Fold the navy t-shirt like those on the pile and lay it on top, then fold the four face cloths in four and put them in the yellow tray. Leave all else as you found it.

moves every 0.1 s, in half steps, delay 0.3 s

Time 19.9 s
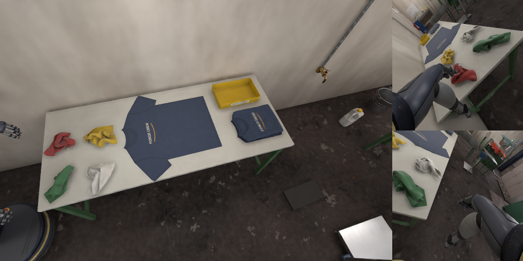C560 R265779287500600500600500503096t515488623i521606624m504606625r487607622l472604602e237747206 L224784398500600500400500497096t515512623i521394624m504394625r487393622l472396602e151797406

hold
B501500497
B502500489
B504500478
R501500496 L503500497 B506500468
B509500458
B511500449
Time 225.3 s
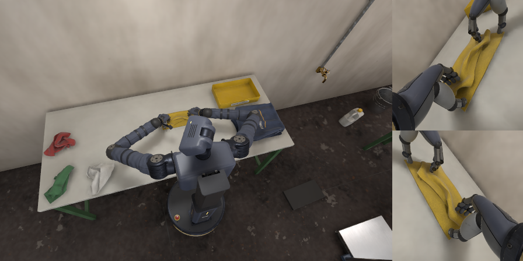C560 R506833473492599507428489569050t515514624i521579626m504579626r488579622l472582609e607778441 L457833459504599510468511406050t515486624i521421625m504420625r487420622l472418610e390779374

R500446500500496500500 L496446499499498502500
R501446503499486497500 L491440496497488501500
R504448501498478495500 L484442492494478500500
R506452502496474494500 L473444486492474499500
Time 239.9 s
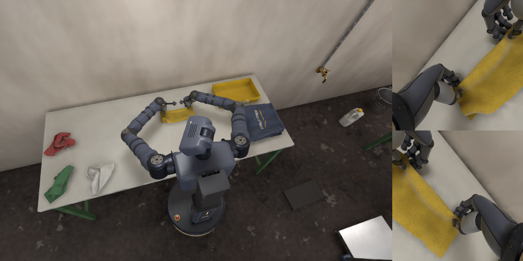C560 R497831497509598484450519585006t516540622i521561625m504561624r488557621l472559609e579769453 L451831484501598481503481402006t516462623i520441625m504441624r487445622l472443610e408776400

hold
Lr500501500
Li500508498
R500500500 L500500500
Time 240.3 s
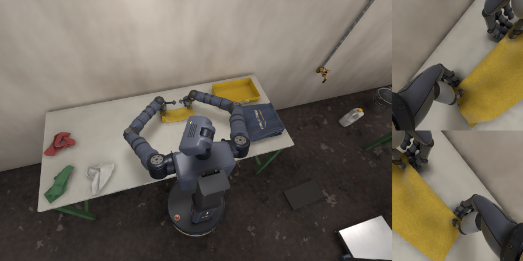C560 R496834500511598482450521584006t516540622i521561625m504561624r488557621l472559609e575771453 L450834486501598479503479402006t516462623i521441625m504441624r487445622l472443610e411777402

R499500504502502501500 L499500502502500501500t500489496
R496498505506502502500 L500498504506500500500t500490496m500504499
R497498503506500502500t500506498i499494498m501498500r500501500l500501500 L500498506506500500500t500493498i500505498m500502500r500498500l500498500
R499498504505500504500t499496501i499500500m500502501r500506500l500506501 L500498506506500500500t499502500i500499499m500498500r500493500l500494500
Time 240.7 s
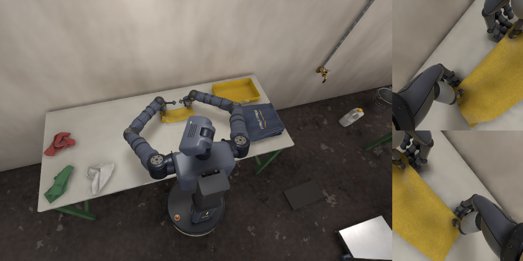C560 R496834500510598482451520584006t516540622i521561625m504561624r488557621l472559609e575771453 L450834486501598480503480402006t516462623i521441625m504441624r487446622l472443610e411777402

R498498506505500504500t499487502i500505500m500506501r500509500l500509501 L500498506506500500500t499510501i500492500m500492500r500489500l500489500
R496498505505500504500i500504501m500505501r500507500 L500498504506500500500t498507501i500496500m500495500r500492500l500493500
R497498503506500502500t499485501i500510500m500509500r500509500l501509500 L500498504506500500500t499514501i500489501m500490501r500491500l500489500
R499498504506500502500t500495500i500503500m500503500r500503500l500503499 L500498504506500500500t500505500i500496500m500496500r500495500l500495500
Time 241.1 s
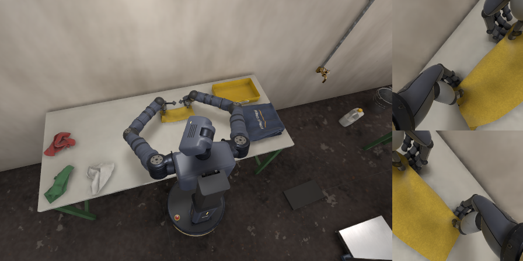C560 R495834501508599486451516586009t516538623i521561625m504561625r488560621l472562609e576771452 L450834488501599484503484401009t516464623i521440625m504440625r487442622l472440610e411777401

R498498506505500504500t500491500i500509500m500509500r500509500l500509499 L500498506506500500500t500510500i500490500m500490500r500489500l501489500
R498498506505502504500r500507500 L500498506506498500500
hold
R500500500502500501500 L500500500502500501500
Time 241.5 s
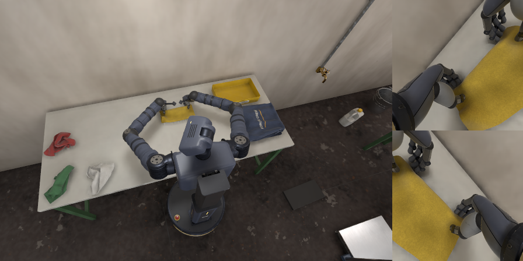C560 R494833502506599490450511586030t515524624i521569625m504569625r488569621l472571609e577771452 L450833489500599489503489401030t515476624i521431625m504431625r487432622l472429610e410778401

hold
hold
R500482500 L503482499
R500464500 L503464499
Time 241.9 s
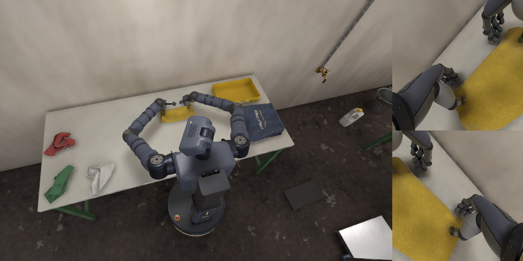C560 R494833503504600492451509587042t515519624i521575626m504576625r488576621l472578609e577772452 L450833490500600491504491400042t515481624i521425625m504424625r487424622l473422610e410778400

R501450498500498500500 L500450500
R501446496500494500500t500499500r500501500l500501500e511468506 L499446497
R501450496502486501500 L497446492503498499500e484472498
R507458494501476503500i500501500m500501500r500501500l500502500 L490448486503494499500
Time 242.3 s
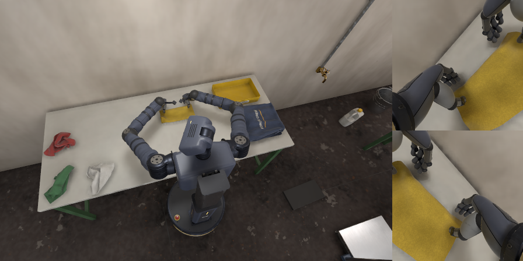C560 R494828503504600492450509586042t515518624i521575626m504576625r488576621l472578609e578770452 L450828490500600492504492400042t515481624i521424625m504424625r487424622l473422610e409777400

R510462491501470503500t500499500 L483454477502492501500
R513464488503470503500t500498500i500502500m500502500r500501500 L477456470504494501500
R515470482503470503500m500501500 L470460461504494500500
R518472481501470503500i500502500m500501500r500502500l500501500 L463462452503494499500
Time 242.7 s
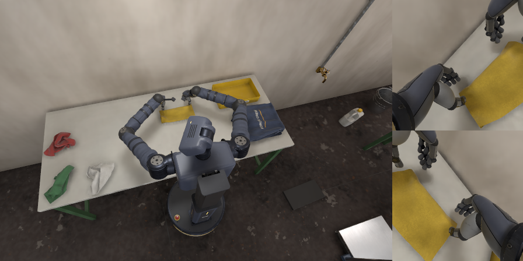C560 R495818502504600494439507579043t515518624i521576626m504576625r488577621l472579609e581765453 L449816488501600493507493400042t515481624i521424625m504424625r487424622l473422610e406771400

R521474478501470503500r500501500 L455466444502494501500
R524478475501470503500t500499500m500501500r500501500l500501500 L447470437502494501500
R528482472501472503500r500501500 L442476429502494501500
R530486471501472503500t500499500i500501500m500501500l500501500 L437480423503494499500e450482412
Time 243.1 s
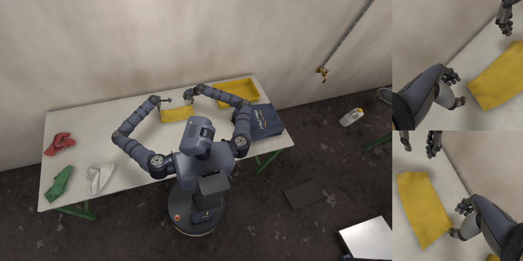C560 R498811498503600497422504563046t515516624i521578626m504577625r488578621l472580609e588763452 L442808479501600496512496401042t515482624i521424625m504424625r487424622l473422610e398768392

R530490471501472503500t500499500m500501500 L435486422503494499500e456480408
R528494472501476503500t500499500m500501500r500501500 L440492428502494501500e463480411
R524498477501482503500 L452496441
R516498485499486502500 L465498457500498500500
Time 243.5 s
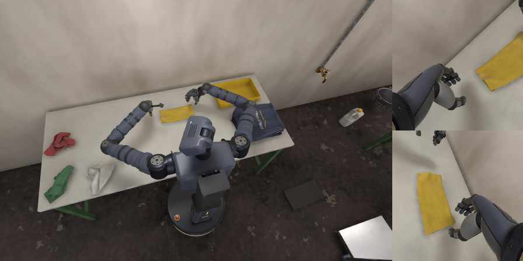C560 R505807492502600499410502544048t515515624i521578626m504578625r487579621l472581609e597762450 L428803463501600499516499401042t515482624i521424625m504424625r487424622l473422610e387765376

R509500493 L481500478
hold
hold
hold
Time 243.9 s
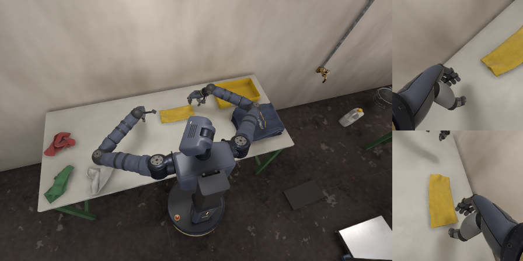C560 R509807488500600500405500532049t515515624i521579626m504579625r487580621l472581609e603763447 L419802451500600500519500402042t515482624i521424625m504424625r487424622l473422610e381762359

R487502499500494500500
R474504496500488500500
R459508495502482501500
R450514496502478501500e455504517
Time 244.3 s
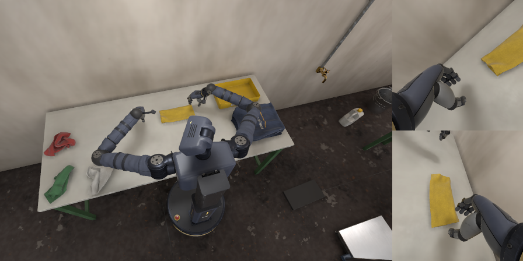C560 R509807488500600500405500532049t515515624i521579626m504579625r487580621l472581609e604763447 L419802451500600500519500402042t515482624i521424625m504424625r487424622l473422610e381761358

R444520496500474500500
R442524495500470500500
R443532493499468502500
R446534495501470503500
